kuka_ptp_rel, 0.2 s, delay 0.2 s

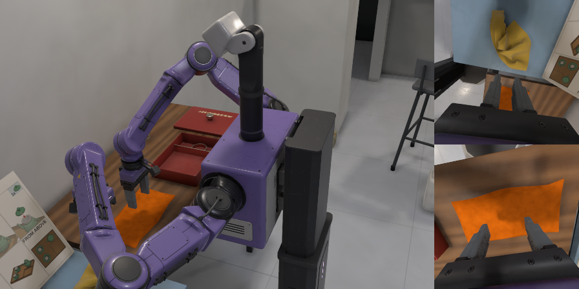R joints 133 -1 50 99 -25 -64 85, 420 38 857, 0 0 -100, 0 100 0, 68. L joints 118 82 85 130 -24 -132 9, 362 302 971, 0 0 -100, 100 1 0, 24. Torso joints 641. Base. Camera -323 1054 1803, 35 -77 -53, -92 -38 -5

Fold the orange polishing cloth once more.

R: PTP_REL {A1 -2.44, A2 -2.12, A3 -1.65, A4 -0.83, A5 -2.16, A6 3.31, A7 0.80}
L: PTP_REL {A1 -0.13, A2 0.03, A3 -0.04, A4 0.05, A5 -0.25, A6 0.19, A7 -0.14}
SET_torso({t1 0.9})
